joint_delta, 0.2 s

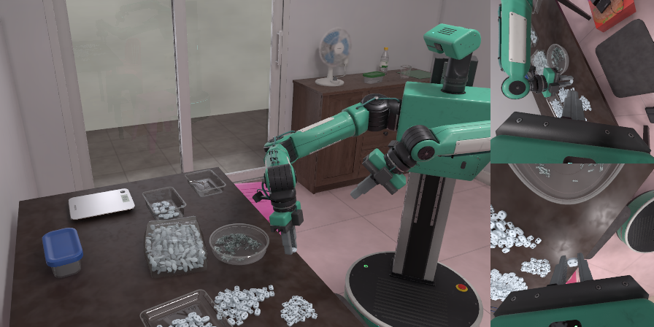R joints 67 47 -54 74 79 -96 -61, 700 -388 85, 5 20 -98, -99 14 -3, 21. L joints 110 1 -105 72 -52 44 -119, 631 -235 254, 8 -65 -76, 2 76 -65, 0. Torso joints 518. Camera 1693 -143 796, -85 -33 -41, -36 93 1

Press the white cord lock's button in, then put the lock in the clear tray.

R500511517508531492450479 L421490516483476397466501
